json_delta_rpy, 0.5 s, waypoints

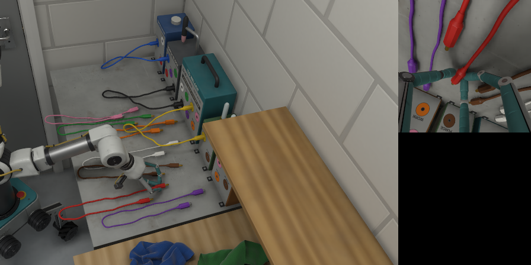R 311 -644 23, 46 -32 -82, 58 81 1, 10, tips 0 -24 199, 4 2 200, -5 2 200. Base. Camera -438 -1157 1372, 59 30 -75, 58 -81 13

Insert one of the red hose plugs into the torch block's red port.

{"arm": {"position": {"x": 80.4, "y": 68.7, "z": 167.1}, "rotation": {"roll": 1.2, "pitch": -13.6, "yaw": -0.8}, "grip": 0.16, "thumb": {"thumb_x": 0.0, "thumb_y": 22.7, "thumb_z": -7.8}, "index": {"index_x": -30.7, "index_y": -17.6, "index_z": -17.6}, "middle": {"middle_x": 32.0, "middle_y": -17.9, "middle_z": -18.1}}, "base": {"forward": 0.2, "left": 0.1, "turn_left": 0.0}}
